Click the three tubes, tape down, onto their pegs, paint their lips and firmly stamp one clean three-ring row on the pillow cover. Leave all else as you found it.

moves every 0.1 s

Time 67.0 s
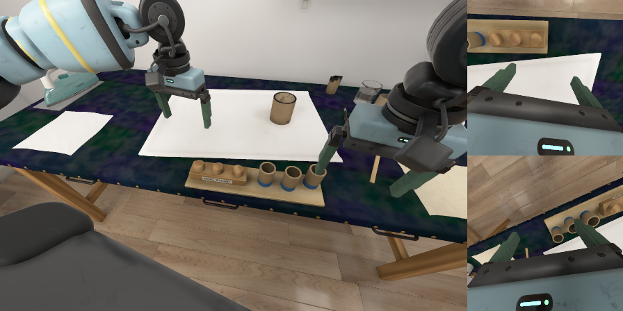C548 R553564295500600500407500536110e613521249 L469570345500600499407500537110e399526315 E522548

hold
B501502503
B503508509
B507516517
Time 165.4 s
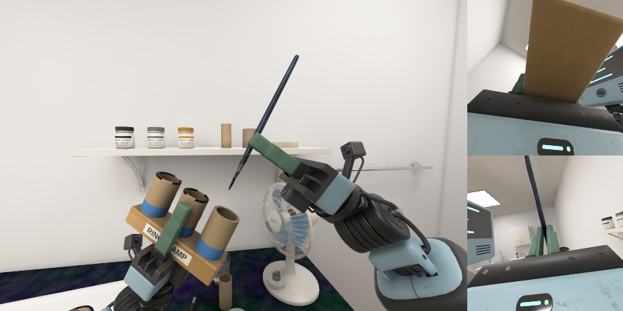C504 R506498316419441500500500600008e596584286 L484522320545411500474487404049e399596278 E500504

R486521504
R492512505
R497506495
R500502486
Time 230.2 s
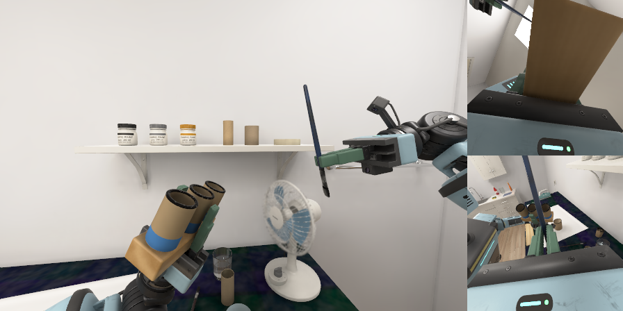C506 R542507334402522502502500600008e614546277 L487521321545411499415457532053e396583283 E501506

E565597
E580619
E584624
E575612
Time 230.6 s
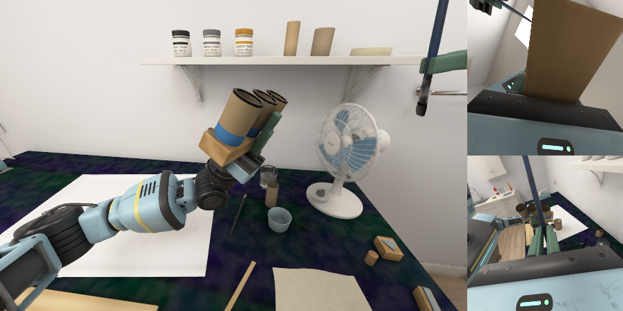C532 R572498317408522532532500595008e623536242 L515512321542411485429457556053e417574313 E519532

E556583
hold
hold
hold
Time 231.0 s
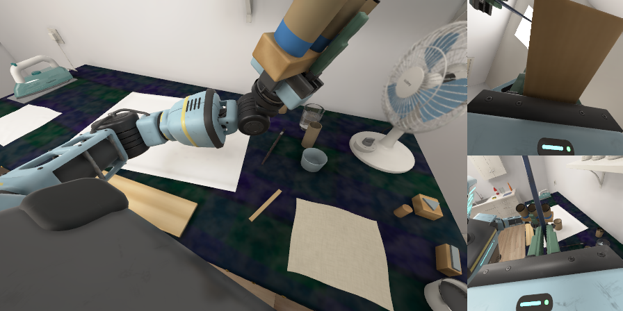C548 R587493305415522549550500587008e623531221 L532506319539411478441457568053e435568330 E530548

hold
hold
hold
hold
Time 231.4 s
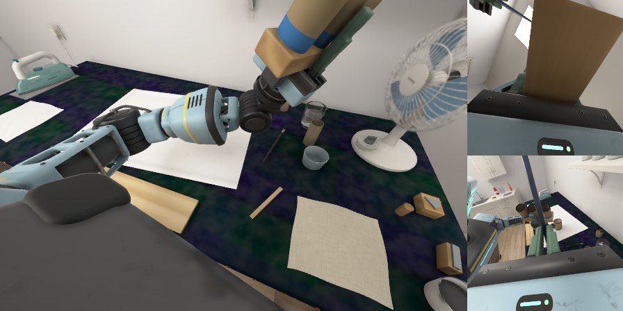C549 R587492304416522549550500586008e623531220 L533506319539411477441457569053e435568330 E530549

R498505502496504500500 L500499500500500500460
R496510505492509499500 L500499500500500500460
R495514506490512498500 L500499500500500500460
R495515506488514498500 L500499499500500500490
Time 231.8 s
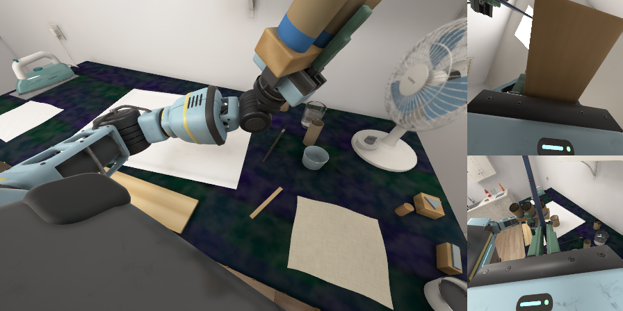C549 R586496306422528556560507580008e624531217 L533506319539411477441457569050e435568330 E530549

R495516506487514498500 L500500499500500500490
R496516506488514498500e502488489 L500500500501499500490
R495516506488514498500 L498501500505497500500
R496517506488514498500 L496502499510495499500
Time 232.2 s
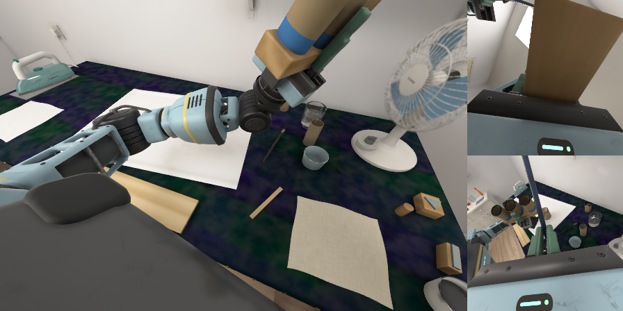C549 R584503309435541564575519563008e625527212 L532507319539411476440455566049e435568331 E530549

R495517506487514498500 L495503499514493499500
R495516505487515499500 L495503499516491499500
R495516505487514499500 L495503499516491498500
R495517505487514499500 L494504499516491498500
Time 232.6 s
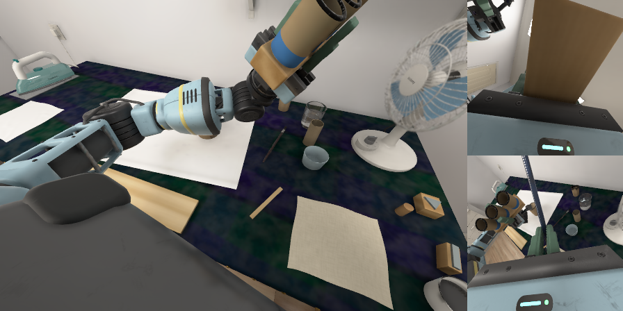C549 R582511311450555567587528541008e625522212 L530509319541417461432444547049e431564332 E530549

R495517505487514499500 L495504499516491498500
R494516504487514500500 L495505500516491499500e489487502
R494516504487514501500 L494505499517491499500e489486502
R494517503487514501500 L494504500517491498500e489488501
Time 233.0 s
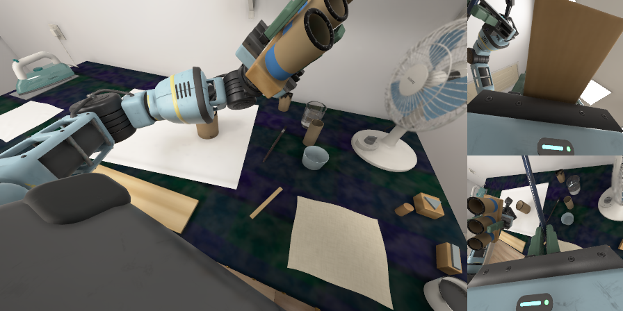C549 R580518313464568564593534516008e622517215 L528511319546428448426437523049e427559332 E530549

R495517503487513501500 L495505500516491498500e491489501
R494516504487513502500 L496505500516491498500
R494516504487514502500 L495505500517490498500
R494516503487514502500 L495505500517490499500
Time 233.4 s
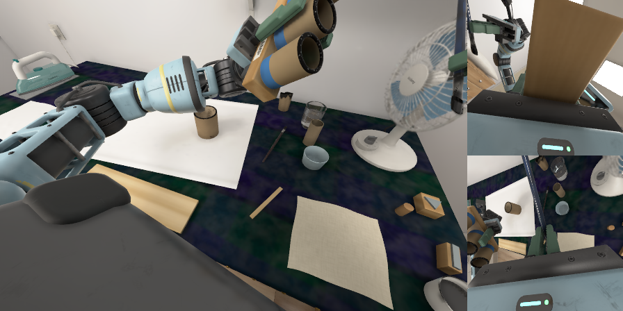C549 R577525315474579556592537490008e618512220 L526513319552440439422437496049e423555332 E530549

R493516503487513503500 L495505501516491499500
R493516503487513504500 L495505501516491499500
R493516503487513504500 L495505501516491498500
R493516503487513504500 L495505501516491498500
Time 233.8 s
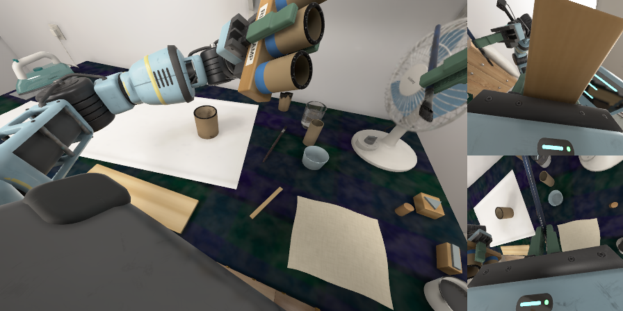C549 R574532316480588544586538465008e614510226 L523516319559454434423443471049e418551332 E530549

R493516503488514504500 L496506501516491499500
R492515503489514504500 L496505501517491499500e486488497
R492516503489514504500 L495505501517491499500e487487497
R492516503489515504500 L495506502516491498500e486491496
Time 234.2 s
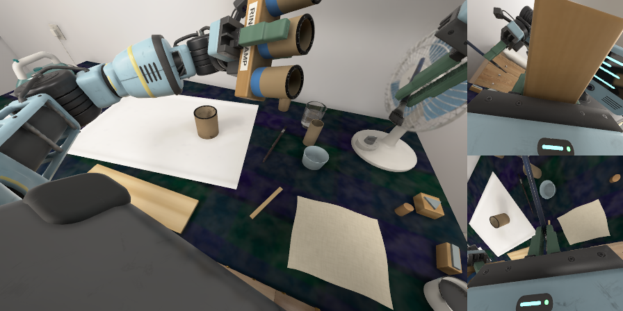C549 R571539318482593532573534441008e610509233 L521518320568470433428455447049e412547331 E530549

R492517503489516503500 L495506503516491498500e487493496
R492516504490516503500 L495506503516491499500e485493495
R492516504491516502500 L494506503517491500500e486490495
R492516504492516502500 L492507505517491501500
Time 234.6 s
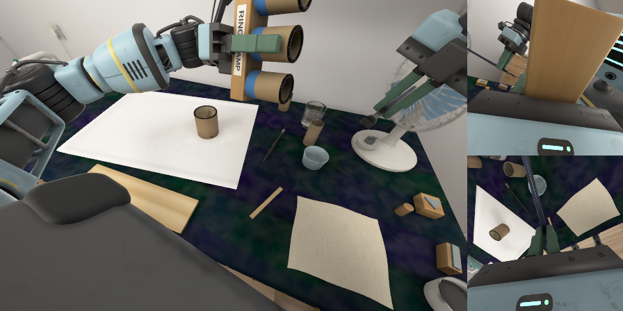C549 R568546320484596521555527421008e605509239 L519521321576484437435472429049e406544329 E530549

R492516504493517501500 L488508507517492502500
R492517504493518501500e489498511 L485511510516492504500
R493516505493518500500 L481512512516493506500
R493515505494517499500 L477514515515494509500
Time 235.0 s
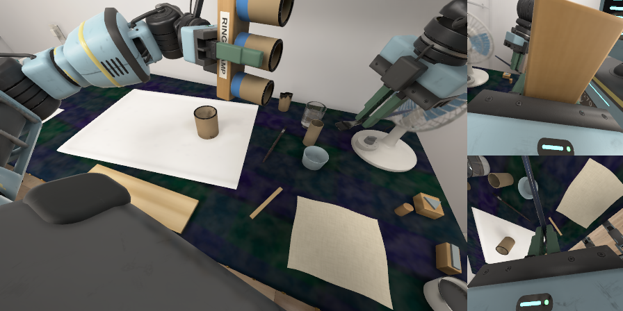C549 R564554322487598514532518407008e600509244 L513526325583503445446488417049e398540325 E530549

R492516504495517499500 L473516517514494512500
R492516504495518499500 L470516519513495513500
R492516505495518498500 L468517520511496514500
R493516505495518498500 L467518521510496516500
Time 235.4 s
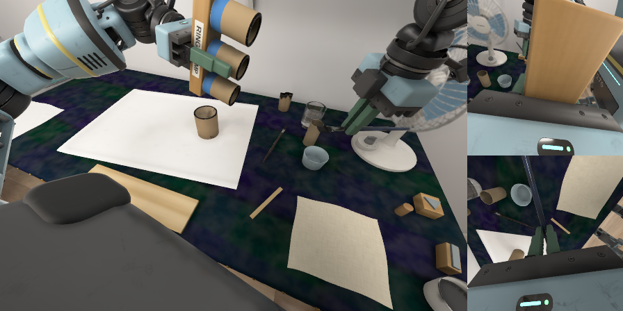C549 R561561324492599509506509401008e595510249 L500533333584528454453495412049e390537320 E530549

R493516505495518498500 L465519522509497517500
R493518504495518498500 L464518522508497517500e493492493
R493528504496517498500 L464518522507497518500e494491494
R494539503496515499500 L463518523507497518500
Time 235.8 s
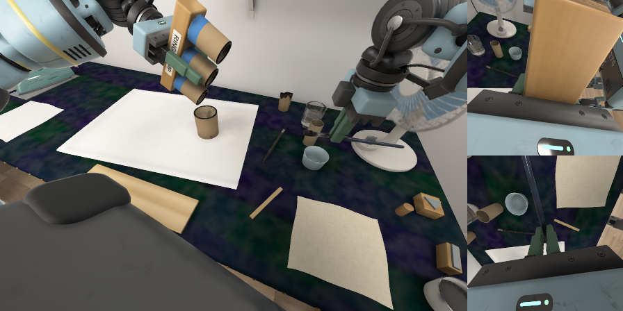C549 R558569326497600503480502402008e590513254 L485541343576554463459495409049e386534316 E530549

R496547502498509499500 L463518523507498518500
R498552501499504500500 L463518523507498518500
R499555500500501500500 L463518522507497518500
R499555500e500523506 L463517522507497517500
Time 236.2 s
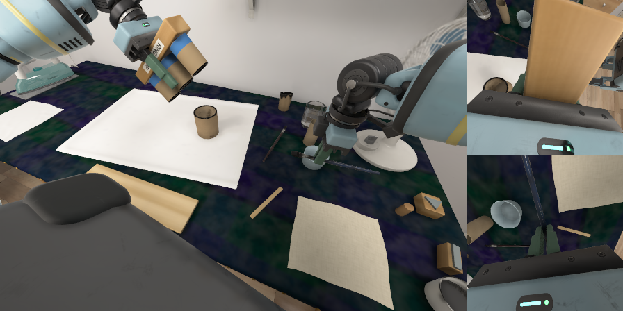C549 R557591326497600501471500404008e589523258 L468549353560575472464494407049e385533315 E530549

R499554499 L462517523507497517500
R500551500 L462517523507498518500
R500541500 L462517523507498518500
R500528500 L463516523507498518500
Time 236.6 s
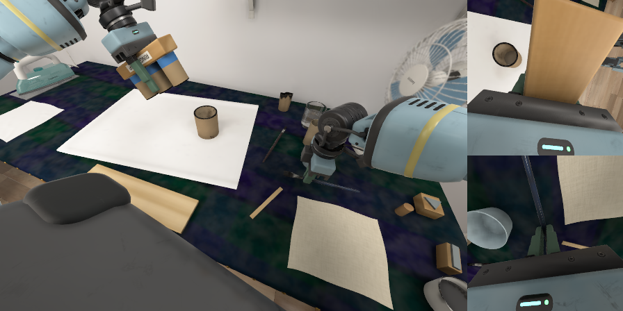C549 R557613326497600501471500404008e588534260 L452557363539590483469495405049e384532315 E530549

R500519499 L462516523507497518500
R500514499 L462516522507497518500
R500508500 L462516523507498517500e500498499
L464519522507498517500e501498501
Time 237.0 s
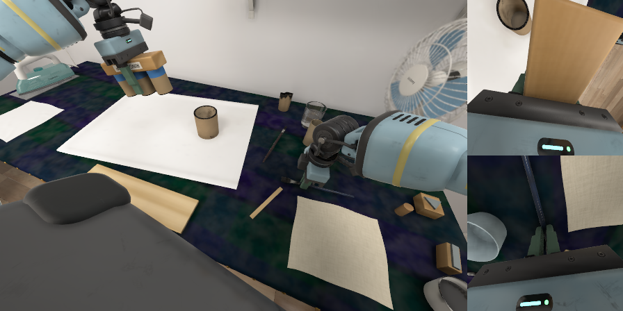C549 R557619326498600501471500404008e588537261 L435564373515599493474497403049e385532315 E530549

L471529518506498514500e498504499
L481541512504499509500e496509498
L490543506502500505500
L497536502
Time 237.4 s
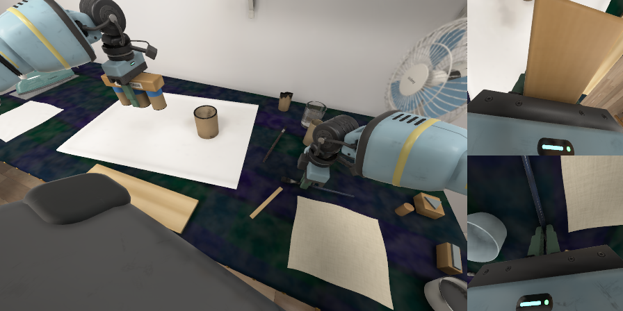C549 R557619326498600501471500404008e588537261 L425579378500600499477499403049e383535314 E530549

L501520500
L501506500
hold
hold
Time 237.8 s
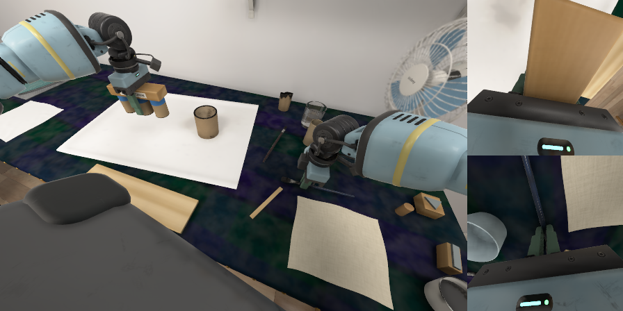C549 R557619326498600501471500404008e588537261 L425585378500600500476500403049e383536314 E530549

hold
R500500500500500500522
hold
hold
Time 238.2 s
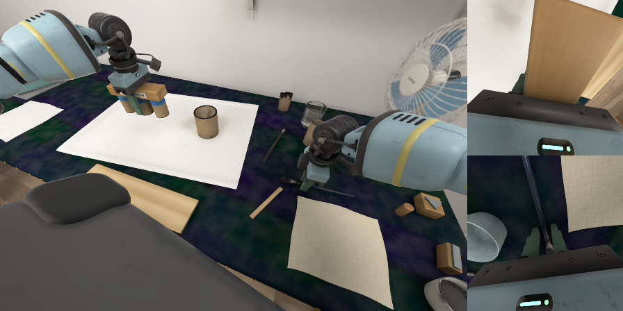C549 R557619326498600501471500404030e588537261 L425585378500600500476500403049e383536314 E530549

hold
R500497500
R500484500
R501469500
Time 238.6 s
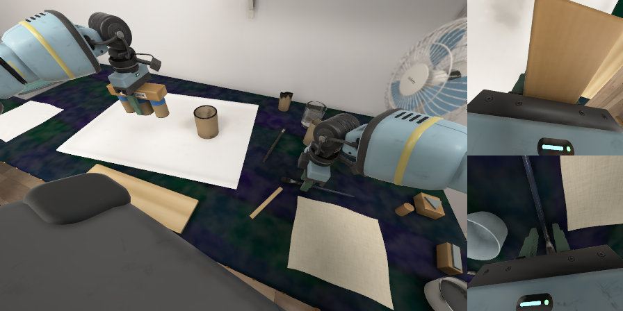C549 R557617326498600501471500404030e588536261 L425585378500600500476500403049e383536314 E530549

R501456500
R501450500
R500447500
R501448498500498501500
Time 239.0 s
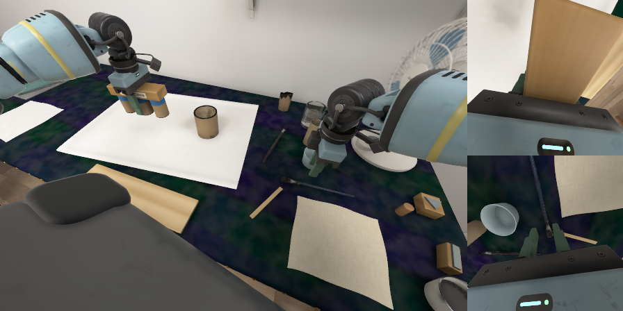C549 R557596326498600501471500404030e590525258 L425585378500600500476500403049e383536314 E530549

R504452494502493501500
R507458490503488502500
R508471487504484502500
R509482486504482502500
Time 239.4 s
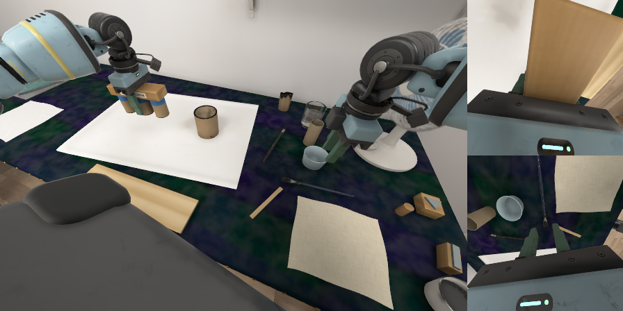C549 R559578323495600505487504401030e595516251 L425585378500600500476500403049e383536314 E530549

R509487486504482502500e519493481
R509487486504483503500
R508487486505483503500
R509488486505482502500
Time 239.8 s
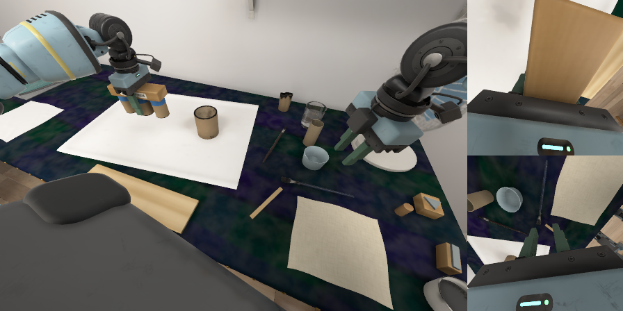C549 R563573316489599510513511401030e604515243 L426585378500600500476500403049e383536314 E530549

R509487486505482502500
R508487486504483502500
R509488485505483501500
R509489485506483501500
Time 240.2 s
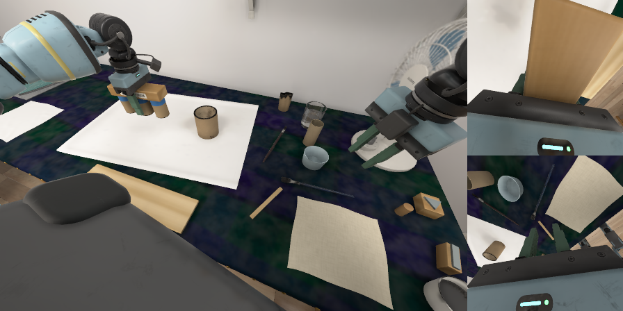C549 R567567310484598514538519409030e611515235 L425585378500600500476500403049e383536314 E530549

R509490485506483500500
R509490486506483500500
R509490486507483499500
R509491486507483499500
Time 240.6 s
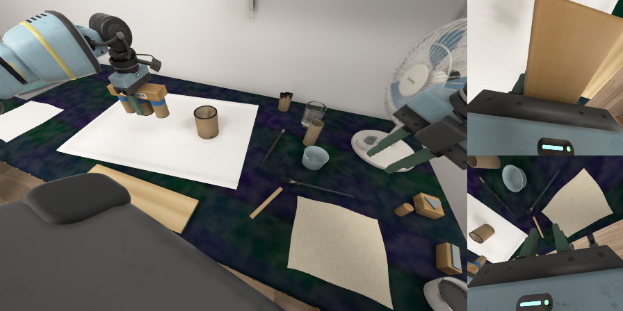C549 R570563304480596519560527425030e617516226 L425585378500600500476500403049e383536314 E530549

R509491486507484499500
R510492486508484498500
R510493486509484497500
R509493486509484497500e510504476
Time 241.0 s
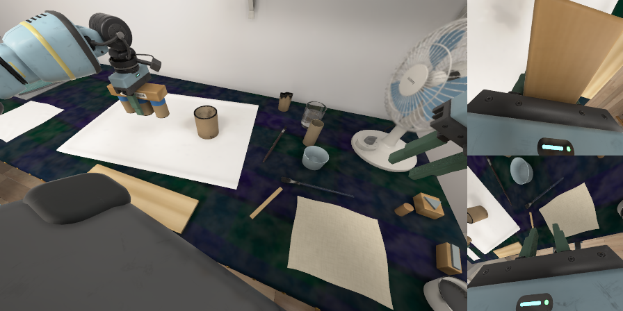C549 R575560298478594526577533445030e622519217 L425585378500600500476500403049e383536314 E530549

R509494486509485497500e509504476
R509494487510485497500e509506475
R509494487510485497500e509507474
R509495487510486497500
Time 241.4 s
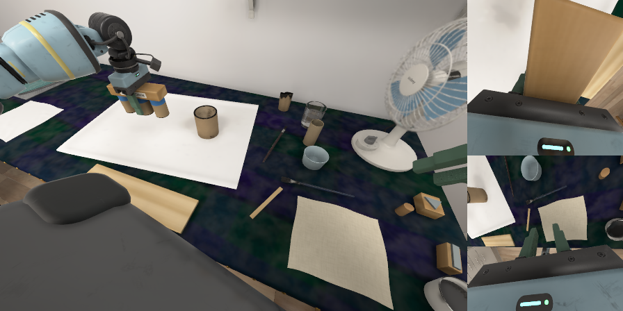C549 R578557292475591534588536469030e626521206 L425585378500600500476500403049e383536314 E530549

R509495487510486497500
R508495487510485497500
R508494486510485498500
R508494486510485498500
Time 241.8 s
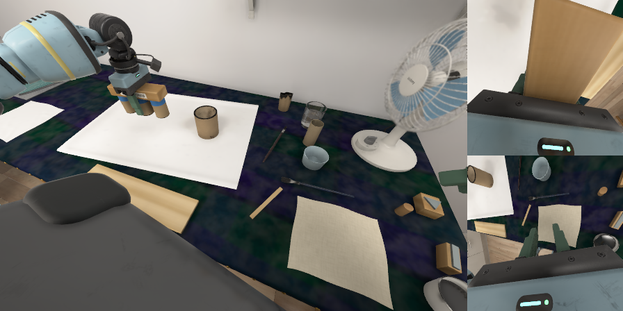C549 R582555286471586542594534495030e628525195 L425585378500600500476500403049e383536314 E530549

R508494486510485498500
R508494486510484498500
R508495486510484498500
R508495486510485498500
